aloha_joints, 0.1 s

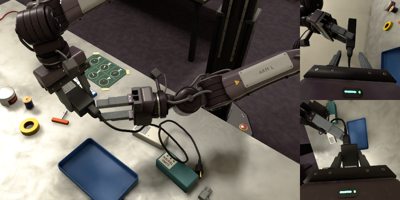R joints 73 0 24 26 -43 -105 -37, 702 -190 246, -5 23 -97, 95 -29 -11, 48. L joints 54 15 -77 63 9 12 -20, 695 -125 233, 60 -80 1, -16 -13 -98, 55. Torso joints 787. Camera 1049 193 780, -59 -32 -74, -47 88 0
[0.940, 0.264, -1.339, 1.102, 0.157, 0.205, -0.357, 0.50, 1.267, -0.004, 0.414, 0.450, -0.754, -1.827, -0.639, 0.43, 0.787]

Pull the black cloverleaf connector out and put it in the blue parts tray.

[0.954, 0.212, -1.335, 1.035, 0.152, 0.216, -0.357, 0.50, 1.266, -0.005, 0.419, 0.454, -0.756, -1.832, -0.636, 0.34, 0.787]
